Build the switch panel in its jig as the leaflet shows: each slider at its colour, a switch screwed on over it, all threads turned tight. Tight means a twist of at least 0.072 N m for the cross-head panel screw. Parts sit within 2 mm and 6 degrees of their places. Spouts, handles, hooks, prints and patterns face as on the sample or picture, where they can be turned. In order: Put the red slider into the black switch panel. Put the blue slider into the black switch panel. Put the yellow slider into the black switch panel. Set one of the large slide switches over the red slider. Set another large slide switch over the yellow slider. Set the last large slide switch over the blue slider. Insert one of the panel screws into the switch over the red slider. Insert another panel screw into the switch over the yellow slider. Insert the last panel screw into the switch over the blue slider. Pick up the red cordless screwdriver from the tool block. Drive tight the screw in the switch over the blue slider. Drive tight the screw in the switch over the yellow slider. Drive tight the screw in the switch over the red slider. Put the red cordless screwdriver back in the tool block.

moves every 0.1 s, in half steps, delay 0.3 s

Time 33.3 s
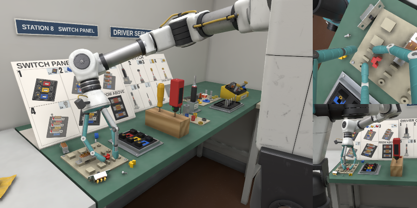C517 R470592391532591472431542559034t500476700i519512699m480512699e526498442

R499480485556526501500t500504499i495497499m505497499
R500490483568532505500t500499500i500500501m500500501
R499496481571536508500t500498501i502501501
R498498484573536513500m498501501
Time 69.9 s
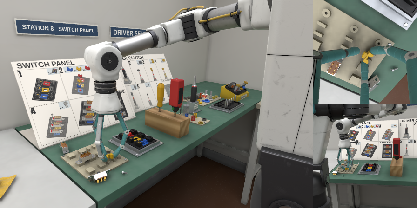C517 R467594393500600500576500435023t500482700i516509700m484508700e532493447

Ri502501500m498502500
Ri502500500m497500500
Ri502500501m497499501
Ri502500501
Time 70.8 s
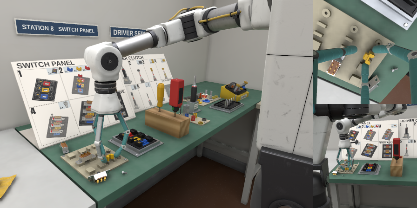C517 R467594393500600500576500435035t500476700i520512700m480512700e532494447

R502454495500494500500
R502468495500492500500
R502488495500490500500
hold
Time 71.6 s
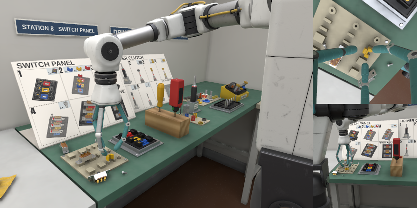C517 R468587393500600500579500439035t500476700i520512700m480512700e533490448

hold
R501504497
R501510497
R501518497
R501522497
R501524497
R501520497
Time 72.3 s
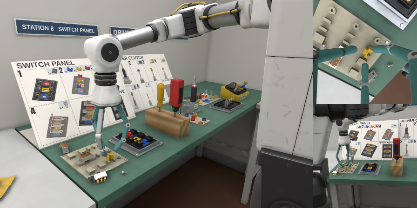C517 R468588393500600500579500439035t500476700i520512700m480512700e533490448

R499512498
hold
hold
hold
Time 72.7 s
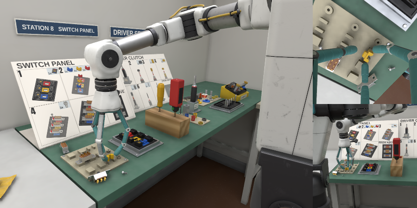C517 R468593393500600500579500439035t500476700i520512700m480512700e532492447

R501498497499500498500t500503500i497498500m502498500
Rt500505500i495497500m504497500
Rt500505500m504497500
Rt500504499i495497498m505497498
Rt500504499i494497498m506497498
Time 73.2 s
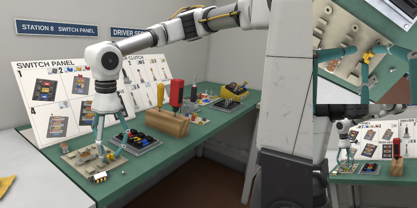C517 R468593393500600500579500439033t500477700i520512700m480512700e532493447

Rt500500501i499500500m502500500
Rt500499501
hold
hold
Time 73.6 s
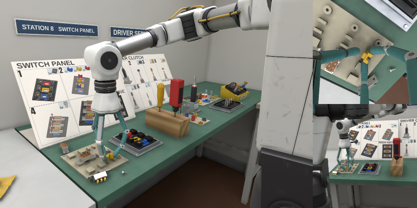C517 R468593393501600500579499439022t500484699i515508699m484508699e532493447

R501496497m502500500
R501490497
R502482495m503500500
R512476487501504502500
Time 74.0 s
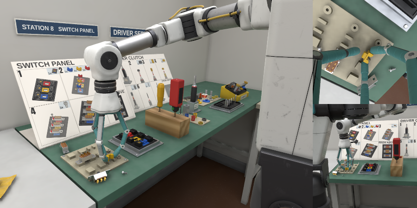C517 R468593393501600500579499439024t500483700i516509700m483509700e532493447

R523478481503510501500
R525488480i498500499
R520500484500508500500m503499499
Ri497500499
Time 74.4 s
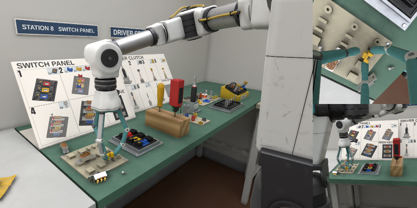C517 R468591392500600500579500439024t500483700i517509700m484509700e532492447

R504504494
hold
Rm503499499
hold
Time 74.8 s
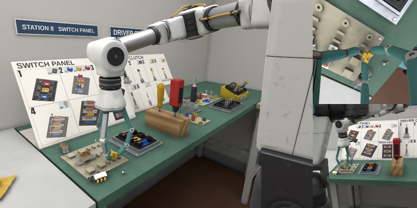C517 R472590390500600500576500435024t500483700i517509700m484509700e533492448

Ri496500500
Rm503500499
R499502498
R499508496i496499499
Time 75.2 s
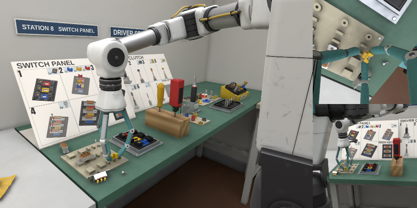C517 R472591390500600500576500435024t500483700i517509700m484509700e533492448

R499514496
R497514497
R494508502
R491502505i496498498
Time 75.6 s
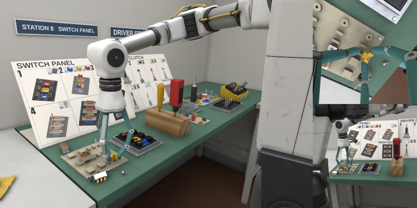C517 R471591390500600500576500435024t500483700i516510700m484509700e533492448

R488498509
R486498509m504499498
R486500509i496499499
R490504508
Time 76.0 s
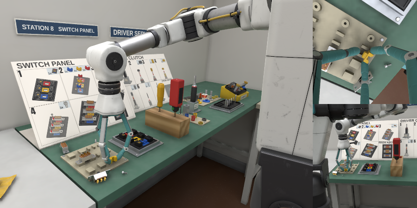C517 R471593390500600500576500435023t500483700i516509700m484509700e533493447

R493504505
R496502501
Rm504500500
hold
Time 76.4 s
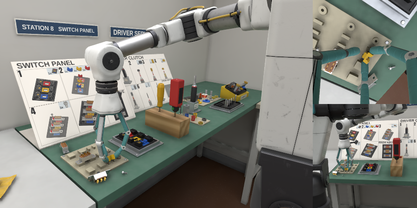C517 R468594392500600500576500435023t500483700i516508699m484509699e532494447

hold
hold
Rm505499499
hold
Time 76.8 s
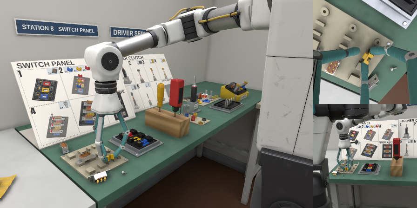C517 R468594393500600500576500435023t500483700i515509699m484509699e532494447

hold
Ri497499500m505499499
hold
hold
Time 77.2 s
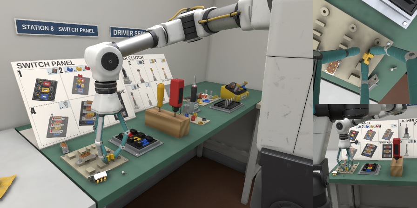C517 R468594393500600500576500435023t500483700i515509699m484509700e532494447

R501498497m505499499
hold
Rm506499499
hold
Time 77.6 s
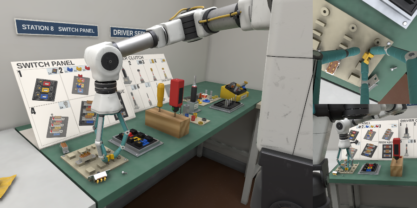C517 R468594393500600500576500435023t500483700i516509699m484509700e532494447

Rt500497500i499500500m503501499
Rt500494500i502502500m499503499
Ri502503500m498503499
Ri502503500m498503500
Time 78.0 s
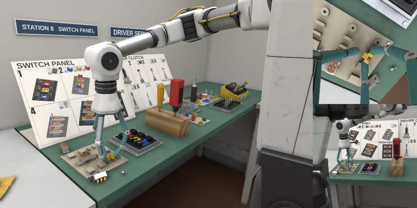C517 R468594393500600500576500435023t500482700i516509700m485509700e532494447

Ri502502500m497501500
Ri502500500
Rm498499501
hold
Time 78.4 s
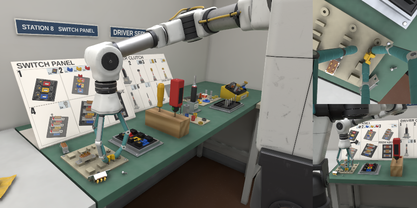C517 R468594393500600500576500435032t500477700i519512700m482512699e532494447

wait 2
R499490498
R499482498
R501462497503500501500
R503450497506500504500
R508452493514500516500
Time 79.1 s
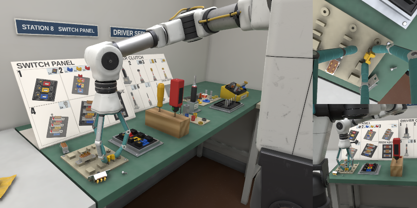C517 R468593393500600500576500435034t500477700i520511700m480512700e532493447

R512466487526500529500
R517482483537498542500
R519494482543498548500
R518500480545498552500
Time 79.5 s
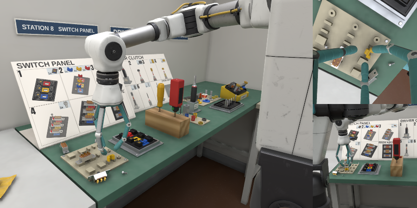C517 R468586393495600505575507435034t500477700i520511700m480512700e533490448

R515502482544498550500e449514472
R513502482538498545500e442520464
R510502486533498537500e446528465
R507504489522500526500e462528473
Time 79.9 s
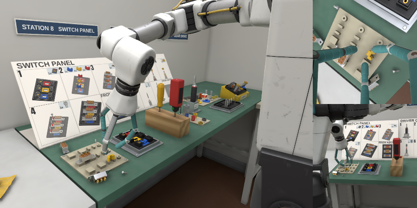C517 R469585392468591528569542442034t500477700i520511700m480511700e530487446

R504508492514500516500
hold
hold
R501500497500500500500
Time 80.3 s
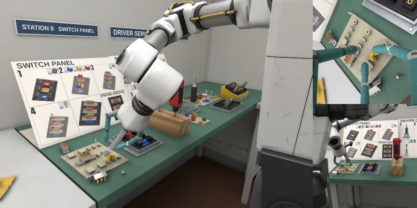C517 R470585391450576542559565452034t500477700i520511700m480511700e521491440

hold
hold
hold
R501504497
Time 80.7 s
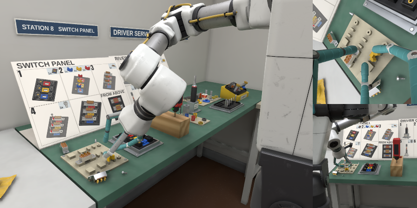C517 R470586391449574543557567453034t500477700i520511700m480511700e520493439

R501512497
R501520497
R499522498
R499522498
R501520497
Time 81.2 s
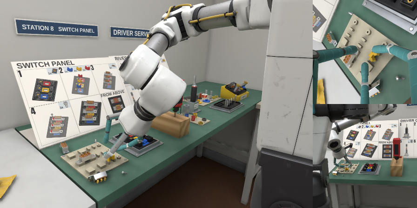C517 R470586391449574543557567453034t500477700i520511700m480511700e520493439

hold
hold
hold
hold
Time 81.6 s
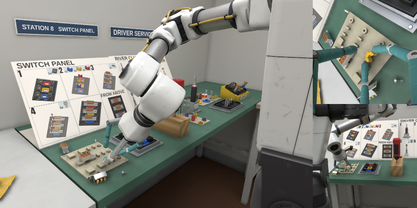C517 R470590391449574543557567453034t500477700i520511700m480511700e520496439

Rt500505500i495498500m504497500
Rt500505498i494497498m506496498
Rt500502500i498499500m502499500
Rt500502499i498499499m503499499
Rt500504500i495497499m506498499
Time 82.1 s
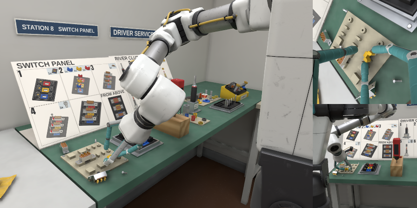C517 R470591391449574543557567453028t500480700i518510700m482510700e520497438

Rt500504499m506497498
hold
Rt500498501i499501500m500501500
Ri499502501m500502501
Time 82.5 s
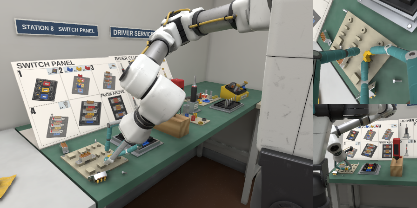C517 R470591391449574543557567453022t500484699i516508699m485508699e520497438

Rm500502501
Rm501502500
hold
Ri498500499
